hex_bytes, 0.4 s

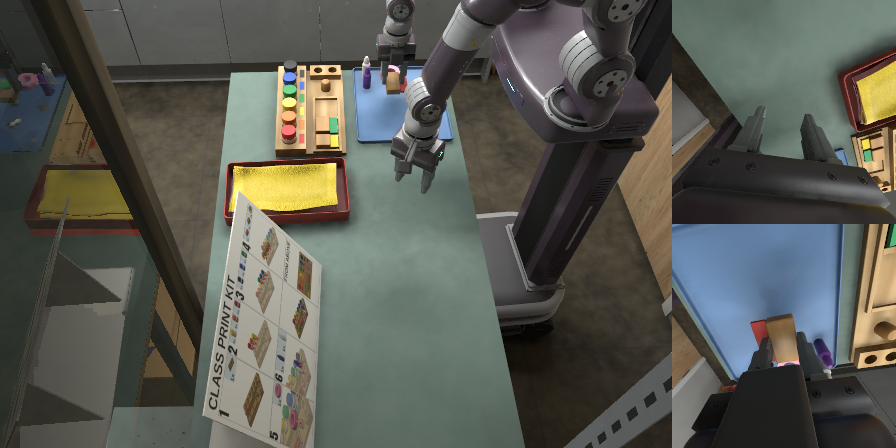R 150 1039 1226, 0 100 0, -100 0 -3, 36. L 161 950 799, 1 100 0, -84 1 55, 50. Base. Camera 1120, 0 81 58, 100 0 0

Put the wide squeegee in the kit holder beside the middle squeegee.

8F8AEB7FE7FC8097FFAFA800800800800800800768800800800
